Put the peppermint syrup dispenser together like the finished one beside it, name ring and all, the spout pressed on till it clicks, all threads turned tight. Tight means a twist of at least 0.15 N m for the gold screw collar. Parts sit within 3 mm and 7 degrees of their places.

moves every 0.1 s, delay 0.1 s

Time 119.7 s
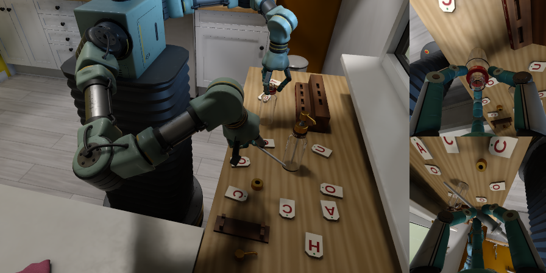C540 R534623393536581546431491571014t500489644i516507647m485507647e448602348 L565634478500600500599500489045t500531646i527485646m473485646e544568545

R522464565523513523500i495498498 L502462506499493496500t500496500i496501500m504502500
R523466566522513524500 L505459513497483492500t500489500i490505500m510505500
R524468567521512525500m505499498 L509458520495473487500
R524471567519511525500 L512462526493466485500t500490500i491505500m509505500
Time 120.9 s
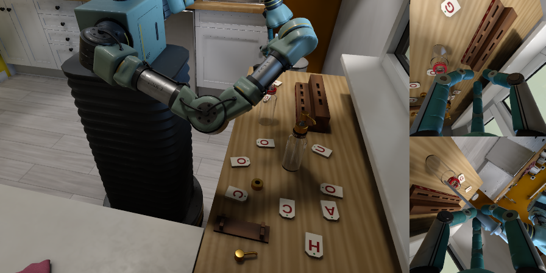C540 R560596463502557582496418557013t500489644i516507647m485506647e503602390 L580600500546588491557478579016t500518645i514492644m487492645e536555572

R513495542502501503500 L520472535488482492500t500492497i491505496m509506495
R507497523 L516477527492489495500t500501501i502499501m497499501
R502498509 L511483519496494497500
Rm507499497 L506489510
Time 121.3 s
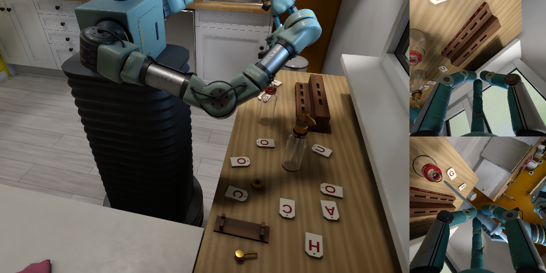C540 R565595477500555583500417555013t500489644i516507647m485506647e510600403 L587592512556582489538487592010t500515645i511494644m489494644e531556582

hold
hold
Ri492498497m508499497
hold
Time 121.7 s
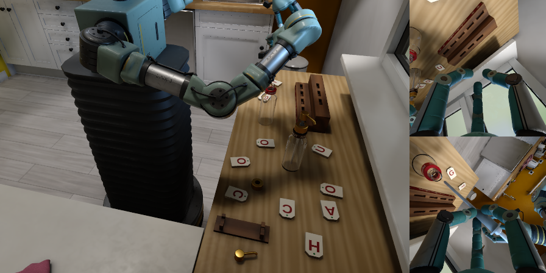C540 R565595477500555584500416555013t500489644i516507647m485506647e510600403 L589590514556582489536487592021t500519647i516491646m484491646e530556584

hold
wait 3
Ri491498497 L498498498
R498499498m509498497 L498498496
Rt500502500
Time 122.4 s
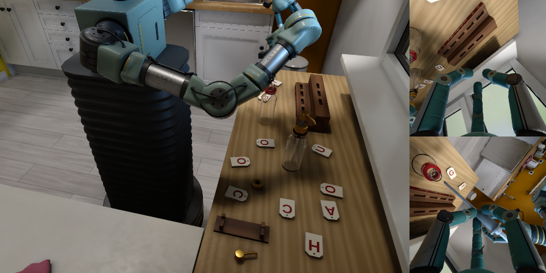C540 R565595477500555584500416555013t500490644i516507647m485507647e510600403 L589590514556582490536487592021t500519647i516491646m484491646e530556584

L498498497
R498498498
Rm509498496
R498498499i490498496
hold
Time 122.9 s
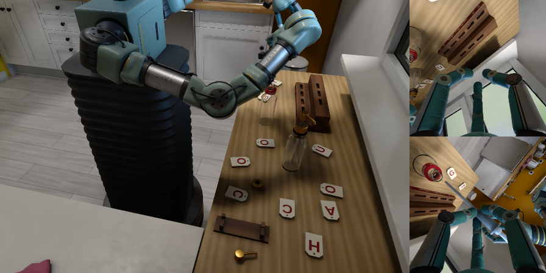C540 R565595476500555584500416555013t500490645i516507647m486507647e510600403 L589590513556582490536487592021t500519647i516491646m484491646e530556583

R498499499t500502499
R498502497499501500500i490497496
R498505495497501500500
R498515495t500501498m509498495
R498525496i490497495 L498498498
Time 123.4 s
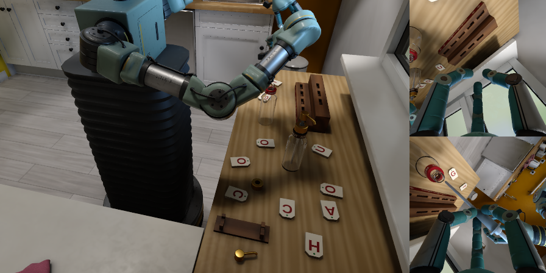C540 R565596476501556583501417556013t500490645i515507647m486507647e510600402 L589590513556582490536487592021t500519647i516491646m484491646e530556583

R498535498m510498495 L492498491500500501500
R499539499 L485498482500500503500
R499540499 L475497468501498510500
R498538499t500497502i492499497m507500498 L468496457501497518500
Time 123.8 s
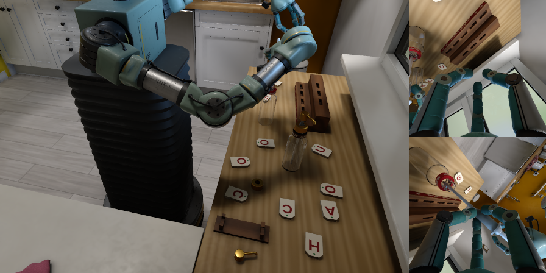C540 R565608475501557582501418557013t500489644i515507647m486506646e508606401 L586590510555583489537488592021t500519647i516491646m484491646e531555582

R498531498t500500501i490497495m509497496 L464497448502495527500
R498524498t500505498i486494493m513494494e495515504 L463499445503494532500
R499515499 L465503445504493534500
Rt500503498i488496495m511497495 L468508447504494532500
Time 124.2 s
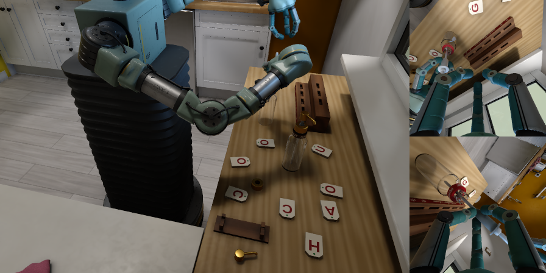C540 R565619475501557582501418557012t500489644i515506646m485505646e505613401 L574590493527596495533496594021t500519647i516491646m484491646e536549565

Rt500501499i490497496m510498496 L475512456503495524500
Ri491498497m509499497 L483513466502497514500
Rt500501500m508499497 L491509481501499506500
hold
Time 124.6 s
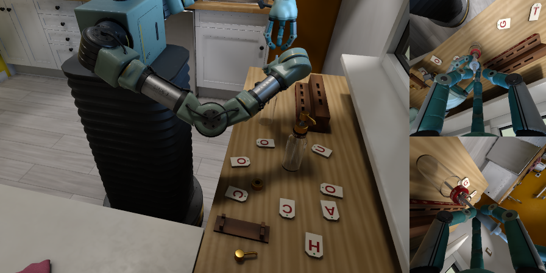C540 R565620475501557582501418557013t500489644i515506647m485505646e504615402 L565594479501600500529500596021t500519647i516491646m484491646e540548545

Rt500501500m508499496 L498500499
Rt500499500i492499497m507500497
Ri494500498m506501498
Rt500498501m505501499
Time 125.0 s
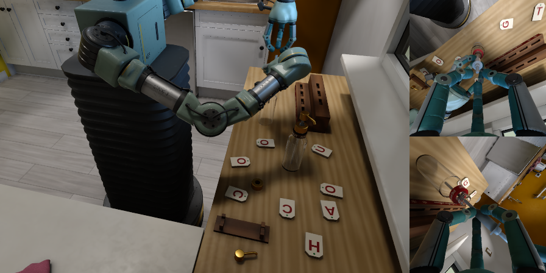C540 R565620475501557582501418557014t500488645i515506647m485506646e504615402 L564595478500600500529500596021t500519647i516491646m484491646e540549543

Rt500501500i493499497m506499498
Rt500502499i491498496m508498496
Rt500498501i498502500m502501500
Rt500497502m503502500
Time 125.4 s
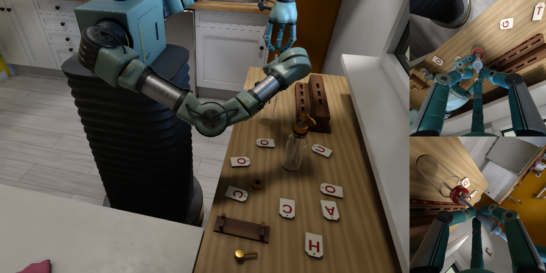C540 R565620475501557582501418557014t500488645i515506646m485506647e504615402 L565595478500600500529500596021t500519647i516491646m484491646e540549543

Rt500496502i498503500
Rt500498501i497502499
Ri496501499m504501499
Rm505500499
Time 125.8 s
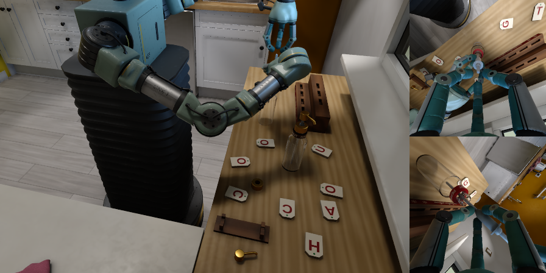C540 R565620475501557582501418557018t500484647i516509647m484508648e504615402 L565595478500600500529500596021t500519647i516491646m484491646e540549543

R499499501i495500499m505500498 L499499501
Rm506499498
Ri494499498m506499497
R498498501
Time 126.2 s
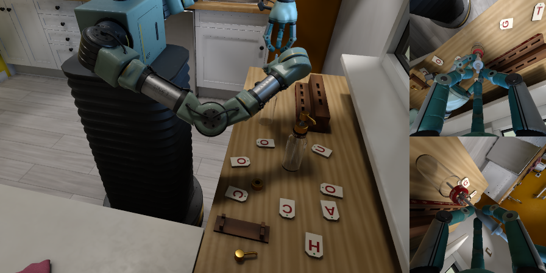C540 R565620475501557582501418557018t500484647i516509648m485509648e504615402 L565595478500600500529500596021t500519647i516491646m484491646e540549543

Ri494499497m506499497
Ri493499497
hold
Ri493498497m507498497
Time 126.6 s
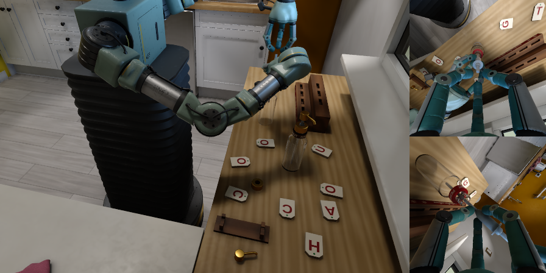C540 R565620475501557582501418557018t500484647i515509647m485509647e504615402 L565595478500600500529500596021t500519647i516491646m484491646e540549543

L498503501
Ri492498497m508498497 L498512501
L498520502
L498522501
R499499500i491499497m509498497 L498518501
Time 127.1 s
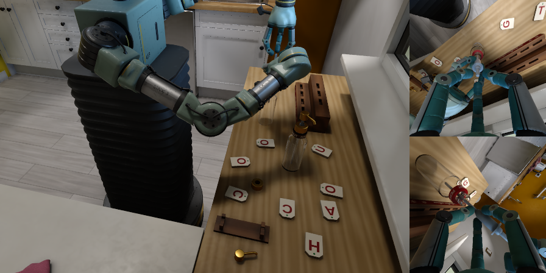C540 R565620475501557582501418557017t500484647i515508647m485508647e504615402 L564599478500600500529500596021t500519647i516491646m484491646e541551544

hold
hold
Ri491498496
Ri490498496m510498497 Lt500495500i496502501m503502501
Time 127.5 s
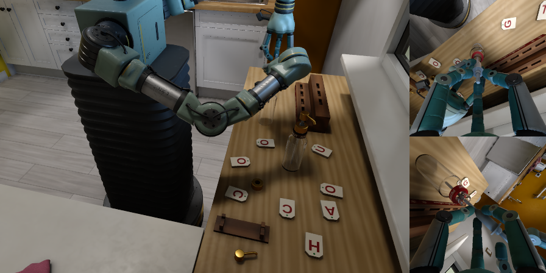C540 R565620475501557582501418557017t500484647i515508647m485508647e504615402 L564603478500600500529500596021t500519647i516491646m484491646e542555545

hold
Rm510499496 L499499500t500494500i496503500m504502500
Lt500495500i494503500m505503500
Ri489499496m511499495 Lt500495500i494503500m505503500
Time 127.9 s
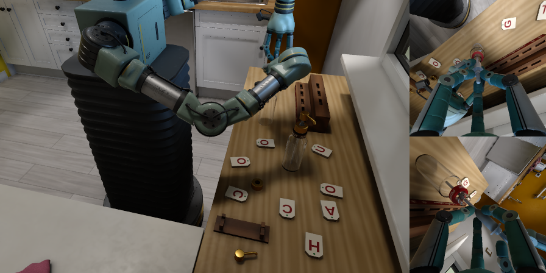C540 R565620475501557582501418557017t500484647i515508647m485508647e504615402 L564603478500600500529500596012t500513647i512493647m487493647e542555545

Lt500495500i495503500m505502500
Lt500494499i494504499m506503499
Ri488499495 Lt500495497i493504496m507504496
Rm511499495 Lt500491494i487508490m513508491
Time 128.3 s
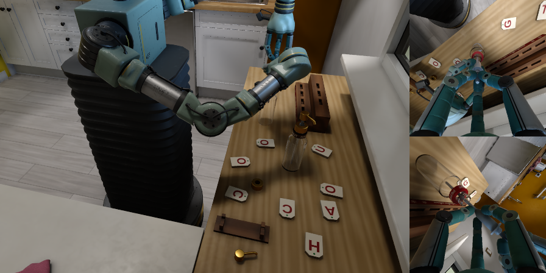C540 R565620475501557582501418557017t500484647i515508647m486507647e504615402 L564603478500600500529500596004t500509647i508495648m490494648e542555544

Lt500486491i481511485m519511486
Rm512499495 Li482510487m518510488
Ri488499495
Ri487499495m512499495 Lt500487493
hold
Rm513499495
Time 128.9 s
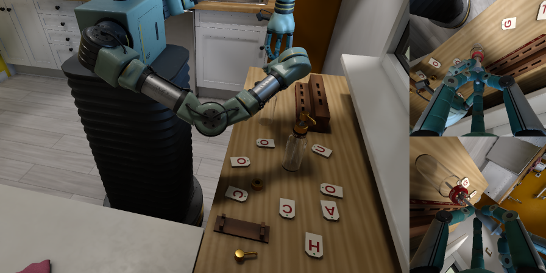C540 R565620475501557582501418557017t500484647i515508647m485508647e504615402 L564603478500600500529500596002t500508646i507496646m491495646e542555544

hold
R499499500500500499500t500493500i494502495m506503495
Rt500485500i502507496m497507496
R498498500500499499500i504508496m495509496
R498497500500499499500i506508498m494508498
Ri507506500m493505500
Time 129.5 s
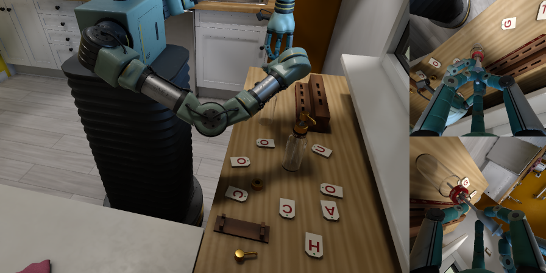C540 R565620475501557582500418557034t500471647i517514643m483515643e504615402 L564603478500600500529500596002t500508646i507496646m491495646e542554544

Ri508501503m492500503
Ri506499503
R499498499i504498503m496498503
R499497492
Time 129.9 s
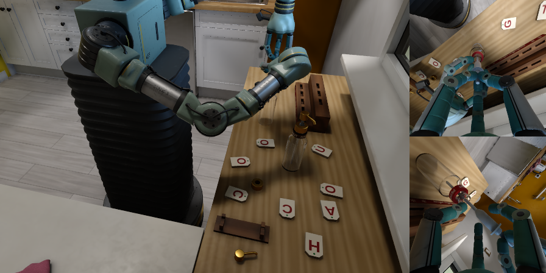C540 R565620475501557582499418557045t500469647i526517646m474516646e504615402 L564603478500600500529500596002t500508646i507496646m491495646e542555544

R499495478
R498493462 L498503500
R498491449 L499514499
R498490446 L499524499
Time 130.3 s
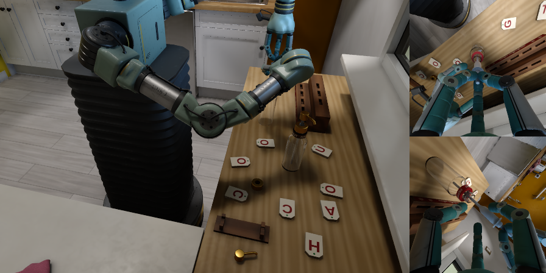C540 R565619467501557582499418557046t500469647i527516647m473516647e503613398 L564604478500600500529500596002t500508646i507496646m491495646e542555545

R499491450 L499532499
R496496458499499498500t500498500i502501500m498501500 L499533500
R489506464497497495500 L498532501
R481517465493491488500 L499528501
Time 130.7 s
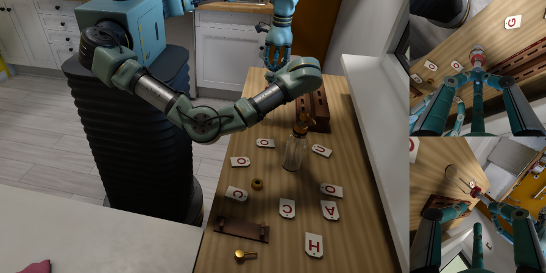C540 R564617450501557582498418557048t500468647i527516647m472516647e500609388 L565615478500600500529500596002t500508646i507496646m491495646e543561545

R475525461488481477500 L498523501
R473527459483471468500e479493470 L498517500i483509489
R475526460480464464500
R479524464478460464500 L499503500500499500500t500493496i490505494m510505494
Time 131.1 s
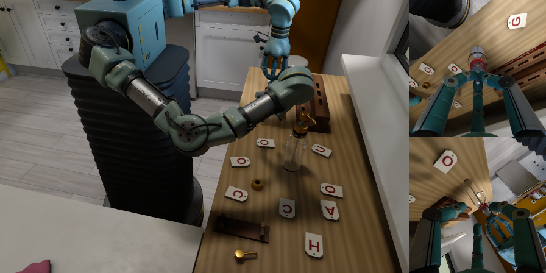C540 R556626437501569573464433564050t500467647i528517647m471517647e492609377 L564623478500600500529500596002t500508646i507496646m491495646e544567546

R482522468478458466500 Lt500499500i499501500m501501500
R485520470478456468500 L499499501500498500500t500501500i501499500m499499500
R486519471478454471500 L499498501t500503500i502499500m498499500
R487519470477451475500 Lt500504499i503498499m497498499
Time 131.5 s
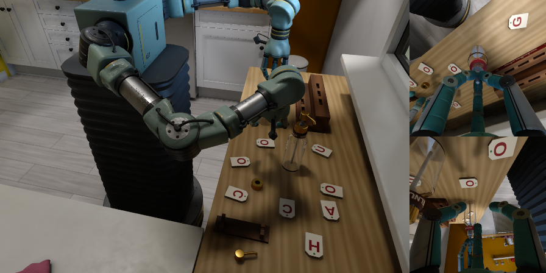C540 R550634425501585552415473546050t500467647i528517647m471517647e487602369 L564623478500600500528500596006t500510647i509495647m489494647e544568546

R488519470477450478500 Lt500507499i507496499m494497499
R489520468478448482500 L499494501t500506500m495497500
R490521466478448485500 L499488501t500513500i512493500m489493500
R491524462478447488500 L499479501t500519501i517490501m484490501
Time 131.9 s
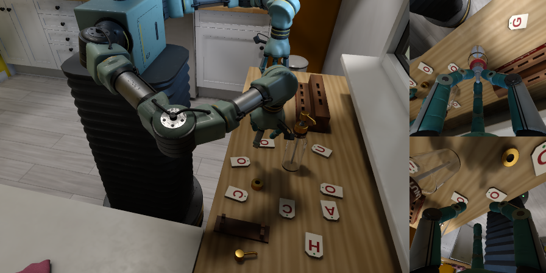C540 R546642413500596528400502492050t500467647i528517647m471517647e484594365 L564623478500600500527500596019t500517646i515491646m484492646e544568545

R492527457479449492500 L499472501t500525500i521488500m479487500
R493528455482456495500 L499466503497500501500t500525500i523487500m477487500
R495525459487470498500 L499460505493500502500m484491500
R496518469493483499500 L500462510487500504500t500509500
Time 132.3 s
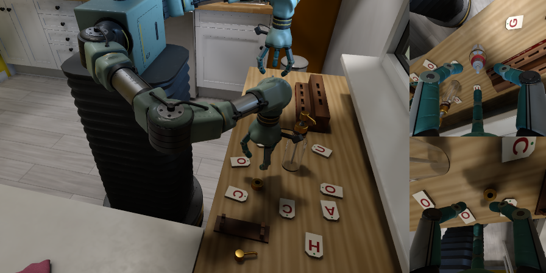C540 R544651398500600504421502439050t500467647i528517647m471517647e482589362 L564613478499600499527502596073t500545646i538478647m462478647e544563545

R498509484 L501472515481500505500
L502489520476500506500
R499499501 L503507522474500507500
L504522522474500507500
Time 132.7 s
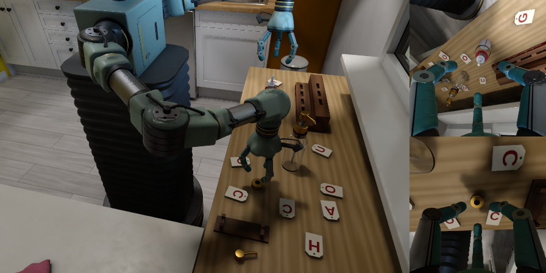C540 R543655391500600500428500431050t500467647i528517647m471517647e480589360 L565605482494597477527524593085t500551647i544475646m456475647e542563557

L505535521475500507500
L505542519477500506500
L504547516480500506500
L503548513483500504500
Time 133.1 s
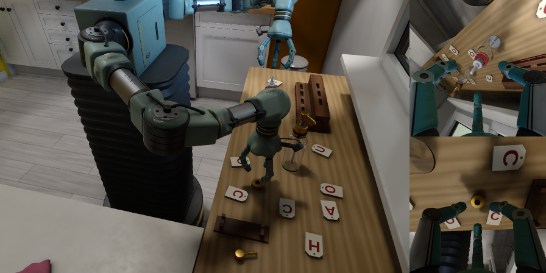C540 R543655392500600500427500431050t500467647i528517647m471517647e480589360 L567617488486585450523552582085t500551647i544475646m456475647e538582573

L503549510486500504500
L502549508489500503500
L502549505492500502500
L501547503494500501500
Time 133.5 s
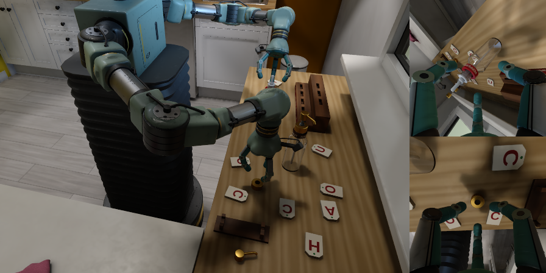C540 R543655392500600500427500431050t500467647i528517647m471517647e480589360 L568633491481575437521566573085t500551647i544475646m456475647e533598580

L500541501
L498534499498500500500
L498526499499500500500
L498518499
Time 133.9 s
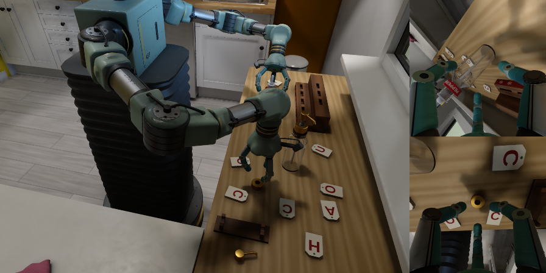C540 R543655392500600500427500431050t500467647i528517647m471517647e480589360 L568648491481572434520569569085t500551647i544475646m456475647e530607580

hold
hold
L499499500
hold
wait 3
